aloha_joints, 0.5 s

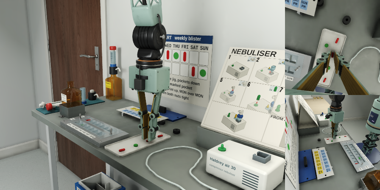R joints -14 50 118 1 11 4, 679 158 35, 0 0 -100, 15 -99 0, 15. Torso joints 219. Camera 49 -508 408, 65 72 -24, 74 -67 0
[-0.237, 0.880, 2.062, 0.021, 0.197, 0.065, 0.08, 0.219]

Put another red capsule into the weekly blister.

[-0.238, 0.892, 2.060, 0.018, 0.183, 0.073, 0.05, 0.219]
